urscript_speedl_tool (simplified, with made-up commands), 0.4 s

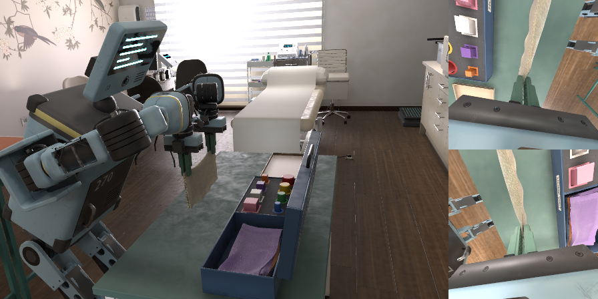R -148 441 1118, 0 100 0, 94 0 -33, 6. L -75 442 1318, -1 100 0, -94 -1 33, 4. Base. Camera 654, -2 32 95, 100 7 0

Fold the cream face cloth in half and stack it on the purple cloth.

right: speedl(in_tool([-0.015, 0.005, -0.002, 0.00, 0.00, 0.00]), a=5)
right: rq_move(238)
left: speedl(in_tool([0.015, -0.006, 0.000, 0.00, 0.00, 0.00]), a=5)
left: rq_move(255)
set_base([0.000, 0.001, 0.000])
